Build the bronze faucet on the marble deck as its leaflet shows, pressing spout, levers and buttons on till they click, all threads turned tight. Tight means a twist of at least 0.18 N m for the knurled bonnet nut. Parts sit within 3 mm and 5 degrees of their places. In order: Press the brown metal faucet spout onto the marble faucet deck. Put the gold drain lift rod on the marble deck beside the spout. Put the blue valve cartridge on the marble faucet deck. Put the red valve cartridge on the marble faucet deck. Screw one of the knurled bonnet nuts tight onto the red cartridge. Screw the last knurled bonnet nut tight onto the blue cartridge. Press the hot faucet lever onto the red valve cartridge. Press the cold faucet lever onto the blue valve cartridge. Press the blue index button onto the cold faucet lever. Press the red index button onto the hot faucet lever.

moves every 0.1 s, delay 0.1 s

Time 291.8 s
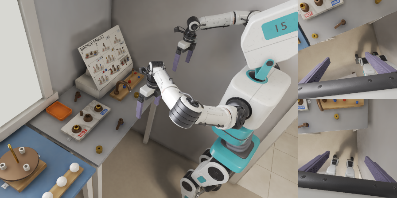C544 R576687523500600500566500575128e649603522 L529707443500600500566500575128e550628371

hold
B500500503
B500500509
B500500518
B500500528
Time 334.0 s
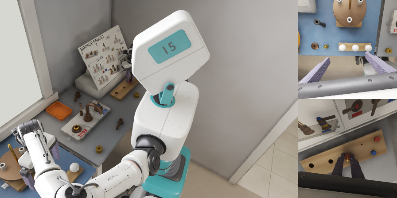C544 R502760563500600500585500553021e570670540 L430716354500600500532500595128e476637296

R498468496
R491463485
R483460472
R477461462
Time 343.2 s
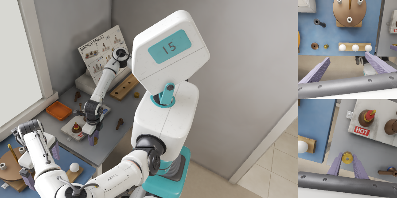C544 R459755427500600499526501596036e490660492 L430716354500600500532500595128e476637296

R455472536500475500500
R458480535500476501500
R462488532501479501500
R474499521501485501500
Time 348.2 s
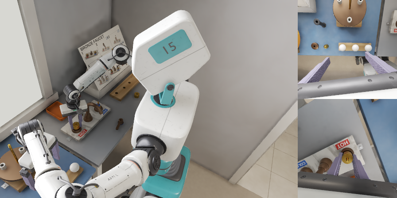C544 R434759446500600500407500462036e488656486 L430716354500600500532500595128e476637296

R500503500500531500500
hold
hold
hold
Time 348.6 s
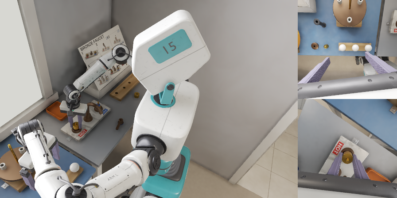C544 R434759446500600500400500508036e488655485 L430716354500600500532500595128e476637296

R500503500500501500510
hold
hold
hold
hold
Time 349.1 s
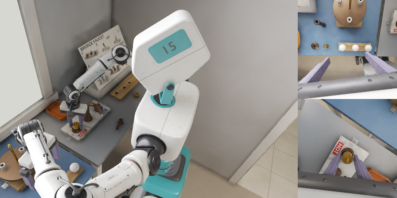C544 R434759446500600500400500508046e488655484 L430716354500600500532500595128e476637296

hold
R500499500500488500500
R500500500500466500500
R500500500500451500500
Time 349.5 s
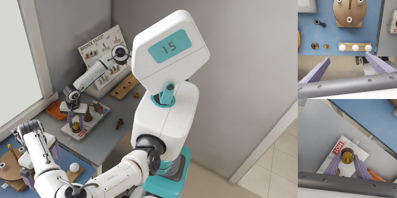C544 R434759446500600500400500494046e488656485 L430716354500600500532500595128e476637296

R500500500500446500500
R500500500500446500500
R500500500500446500500
R500501500500446500500
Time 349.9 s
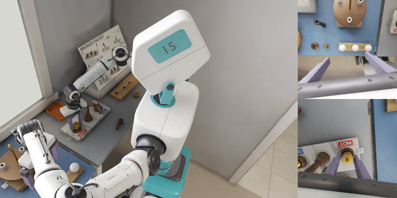C544 R434759446500600500435500424046e488659488 L430716354500600500532500595128e476637296

R500500500500446500500
R500500500500446500500
R500500500500445500500
R500500500500446500500
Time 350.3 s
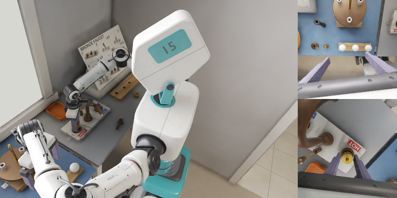C544 R434759446500600500511500401046e489663490 L430716354500600500532500595128e476637296

R500501500500446500500
R500501500500446500500e501503502
R500500500500446500500
R500499500500446500500
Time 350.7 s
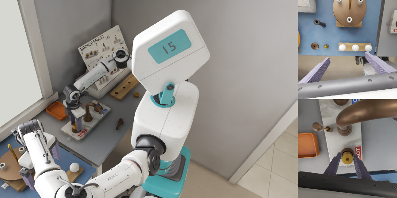C544 R434759447500600500580500440046e489665491 L430716354500600500532500595128e476637296

R500500500500446500500
R500501500500446500500
R500500500500446500500
R500500500500446500500
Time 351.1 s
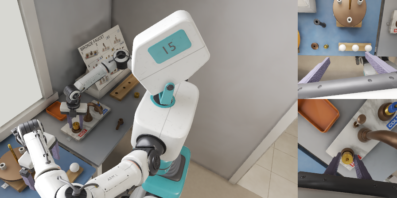C544 R434759447499600500598501517046e489667492 L430716354500600500532500595128e476637296

R500500500500446499500e499501498
R500500500500445500500
R500500499500445500500
R500501500500446500500
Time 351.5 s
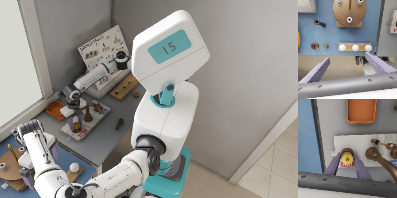C544 R434759446500600500545500589046e489669493 L430716354500600500532500595128e476637296

R499500500500446500500
R500500500500458500500
R500500500500480500500
hold
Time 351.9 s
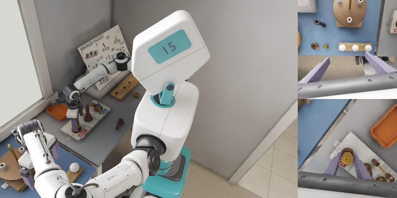C544 R434759446500600499488501599046e489670493 L430716354500600500532500595128e476637296

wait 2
R500500500500500500460
R500500500500500500460
R500500500500500500460
hold
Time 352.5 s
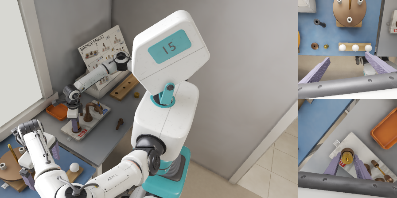C544 R434759446500600500488500599037e489670493 L430716354500600500532500595128e476637296

R500500500500500500490
R500500500500500500490
R500500500500512500490
R500500500500532500500
R500500500501546500500
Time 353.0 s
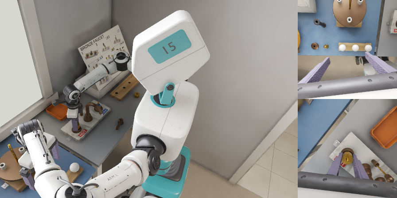C544 R434759446500600500495500600036e489670493 L430716354500600500532500595128e476637296

R500500500501550500500e499494497
R500500500500551500500
R500500500500551500500
R500500500500551500500
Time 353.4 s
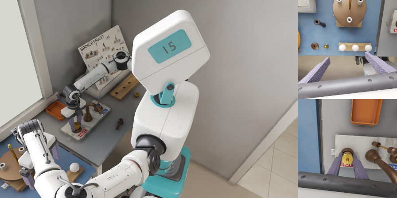C544 R434759446500600500563500578036e489669492 L430716354500600500532500595128e476637296

R500500500500551500500
R500500500500551500500
R500500500500551500500e499493497
R500500500500551500500
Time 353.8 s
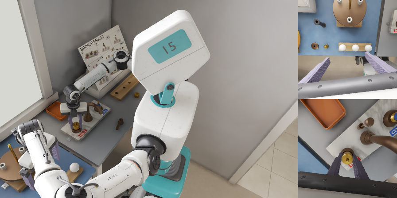C544 R434759446500600500599500512036e489668492 L430716354500600500532500595128e476637296

R500500500500550500500
R500500500500551500500
R500500500500551500500
R500500500500551500500
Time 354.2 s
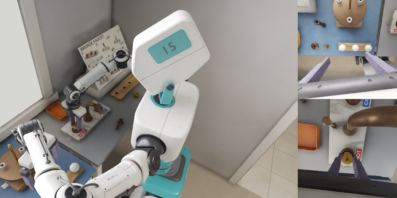C544 R434759446500600500580500440036e489665491 L430716354500600500532500595128e476637296

R500500500500551500500
R500500500500551500500e498494495
R500500500500551500500
R500500500500551500500
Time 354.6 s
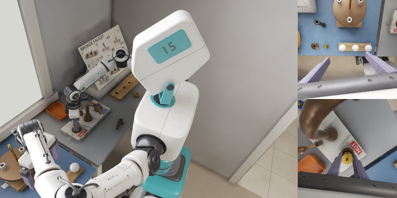C544 R434759446500600500506500400036e489662489 L430716354500600500532500595128e476637296

R500500500500551500500
R500500500500551500500
R500500500500551500500e499492494
R500500500500551500500
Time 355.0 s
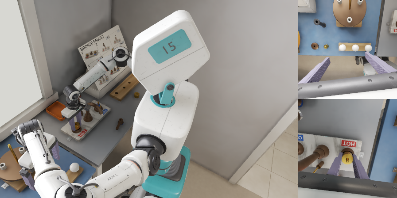C544 R434759446500600500435500424036e488660488 L430716354500600500532500595128e476637296

R500500500500550500500
R500500500500551500500
R500500500500551500500
R500500500500539500500
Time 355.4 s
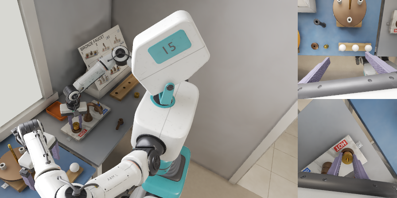C544 R434760446500600500402500481036e488658486 L430716354500600500532500595128e476637296

R500500500500519500500
hold
hold
hold
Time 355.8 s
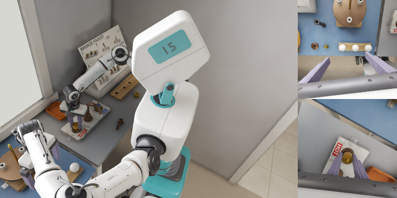C544 R434760446500600500401500517036e488656485 L430716354500600500532500595128e476637296

hold
hold
R501500500
hold
hold
R501500500500500500510
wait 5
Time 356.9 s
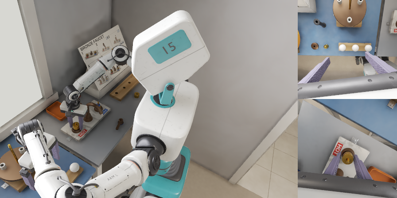C544 R435760446500600500401500517046e488656485 L430716354500600500532500595128e476637296

R499500501500489500500
R500500500500468500500
R500500500500454500500
R500500500500450500500
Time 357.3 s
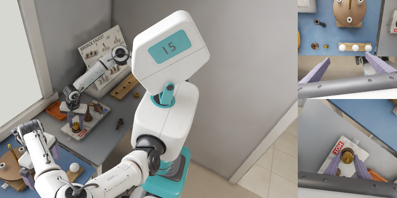C544 R435760446500600500401500485046e488658486 L430716354500600500532500595128e476637296

R500500500500449500500
R500501500500449500500e501504504
R500500500499449500500
R500500500499449500500
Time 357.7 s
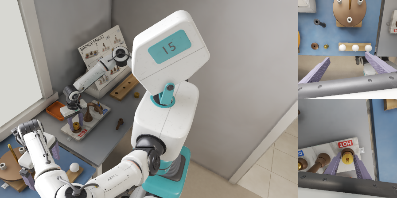C544 R435760447500600501432500427046e488660488 L430716354500600500532500595128e476637296

R500501500500449500500
R500500500500449500500
R499499500500449500500
R500500500500449500500
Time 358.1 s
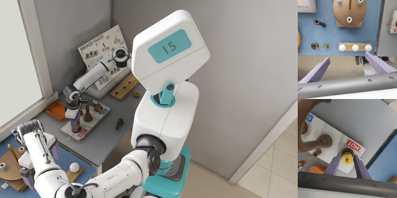C544 R434760446500600500502500400046e489663490 L430716354500600500532500595128e476637296

R500500499500449500500
R500500500500449500500
R501500500500449500500e501501502
R500501500500449500500
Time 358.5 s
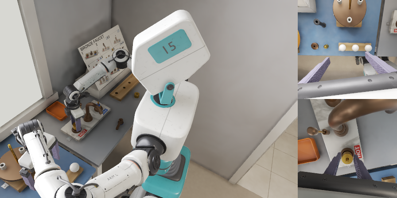C544 R434759446500600500571500430046e489666491 L430716354500600500532500595128e476637296

R500500500500449500500
R500500500500450500500
R500500500500450500500
R500500501500449500500
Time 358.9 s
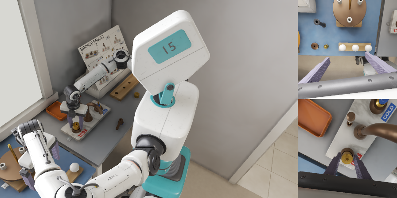C544 R434760446499600500600500508046e489667492 L430716354500600500532500595128e476637296

R500500500500449499500
R500500500500449499500
R500500499500449500500
R500500500500449500500e501500501
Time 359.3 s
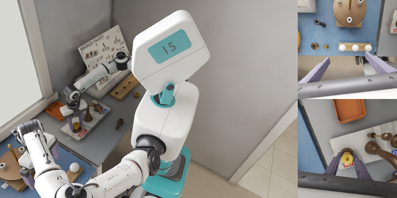C544 R434759447500600500566500575046e489670493 L430716354500600500532500595128e476637296

R500501500500449500500
R500500500500449500500
R500500500500461500500
R500500500500481500500
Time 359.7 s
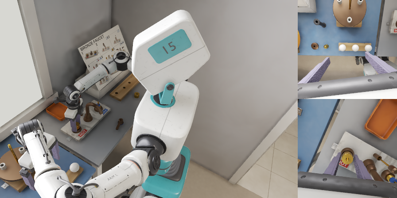C544 R435760446500600500504500600046e489670493 L430716354500600500532500595128e476637296

hold
hold
R500500500500500500460
R500500500500500500460
R500500500500500500460
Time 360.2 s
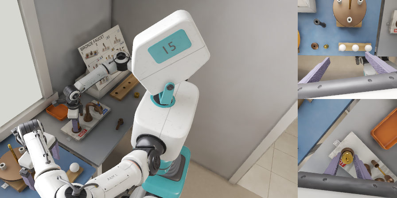C544 R435760447500600500487500599046e489671493 L430716354500600500532500595128e476637296

hold
R500500500500500500464
hold
R500500500500504500500
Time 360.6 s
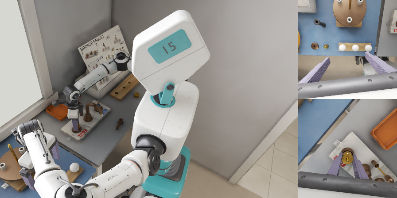C544 R435760446500600500487500599035e489671493 L430716354500600500532500595128e476637296

R500500500500522500500
R500500500500540500500
R500500500500549500500
R500500500500551500500e499494498 Le500500500
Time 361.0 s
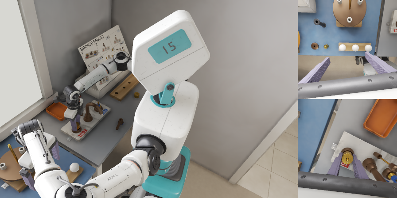C544 R435760446500600500528500596035e489670493 L430716354500600500532500595128e476637296

R500500501500551500500
R500500501500551500500
R500500501500551500500
R500500501500551500500
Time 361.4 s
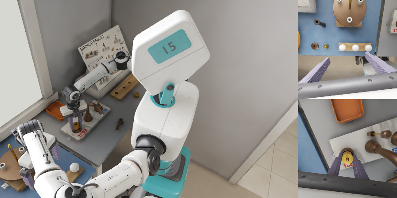C544 R434760446500600500591500541035e489668492 L430716354500600500532500595128e476637296

R500500501500551500500
R500500501500551500500
R501500501500551500500e499492497
R501500501500551500500
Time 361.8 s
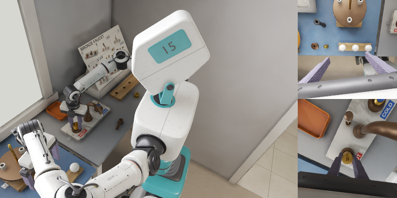C544 R434760446500600500597500475035e489667492 L430716354500600500532500595128e476637296

R501500501500551500500
R501500501500551500500
R501500501500551500500
R502500501500551500500
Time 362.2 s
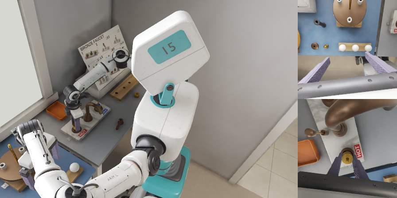C544 R434760446500600500552500415035e489665490 L430716354500600500532500595128e476637296

R502500501500551500500
R502500500500551500500
R502500500500551500500
R502500500500551500500
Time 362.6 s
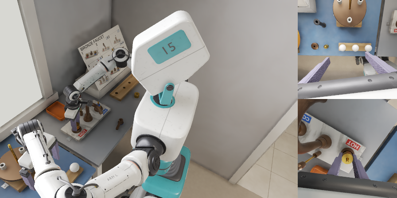C544 R434760446500600500478500402035e489663489 L430716354500600500532500595128e476637296

R502500500500550500500e499491495
R502500500500550500500
R502500500500551500500
R501500499500551500500
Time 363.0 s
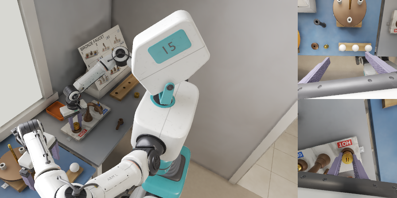C544 R434760447500600500412500453035e488659487 L430716354500600500532500595128e476637296

R501500499500551500500
R501500499500547500500
R501500499500530500500
hold
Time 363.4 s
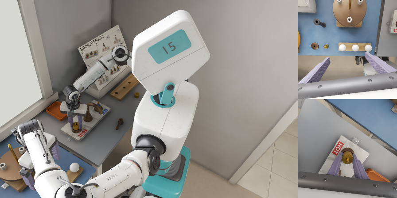C544 R434760447500600500401500512035e488657486 L430716354500600500532500595128e476637296

hold
hold
R501500499500500500511
hold
hold
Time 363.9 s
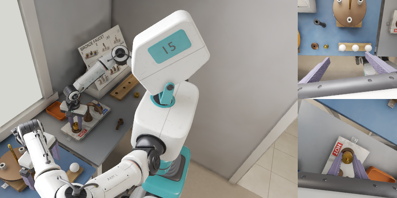C544 R434760447500600500401500517036e488657485 L430716354500600500532500595128e476637296

hold
R499500501500487500500
R499500501500465500500
R500500500500450500500
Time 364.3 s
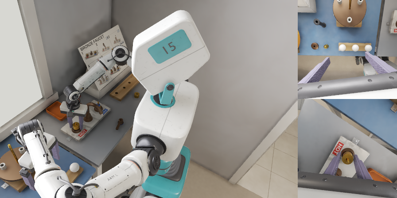C544 R435760446500600500400500502046e488657485 L430716354500600500532500595128e476637296

R500500500500446500500
R500500500500446500500
R500500501500446500500
R500500500500445500500e501505504
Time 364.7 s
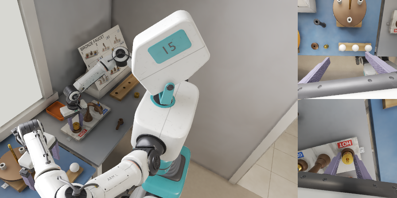C544 R435760446500600500430500429046e488661488 L430716354500600500532500595128e476637296

R500500500500445500500
R500500500500446500500
R500500500499446500500
R500500500500445500500
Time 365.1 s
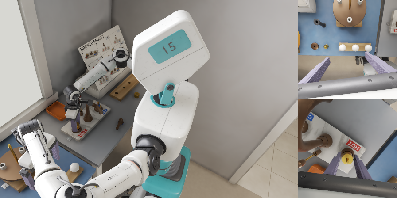C544 R435760446500600500504500400046e489663490 L430716354500600500532500595128e476637296

R500500500500445500500
R500500500500445500500e499503500
R500500500500446500500
R500500500500446500500
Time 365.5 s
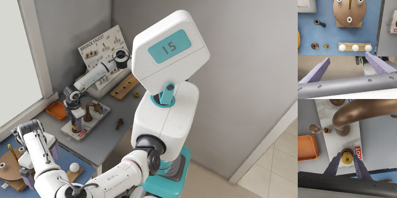C544 R435760447500600500577500436046e489665491 L430716354500600500532500595128e476637296

R500501500500445500500
R500500500500445500500
R500500500500446500500
R500500500500446500500
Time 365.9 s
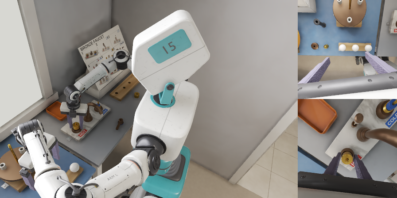C544 R435760446500600500597500523046e489668492 L430716354500600500532500595128e476637296

R500500500500445500500
R500500500500445500500e499501499
R500500500500446500500
R500500499500446500500
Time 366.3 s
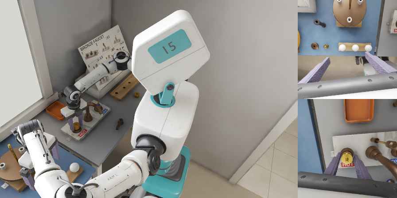C544 R435760447500600500558500581046e489669493 L430716354500600500532500595128e476637296

R500500500500445500500
R500500501501458500500
R500500500501480500500
hold
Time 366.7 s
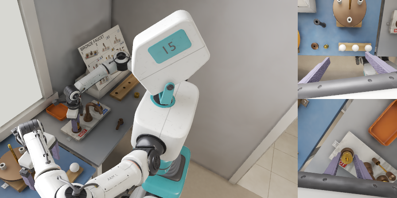C544 R435760447500600500494500600046e490670493 L430716354500600500532500595128e476637296

hold
hold
R500500500500500500460
R500500500500500500460
R500500500500500500460
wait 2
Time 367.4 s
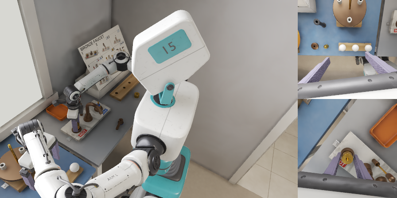C544 R435760446500600500493500600038e489671493 L430716354500600500532500595128e476637296

R500500500500500500490
R500500500500512500490
R500500500500533500490
R500500500500548500500
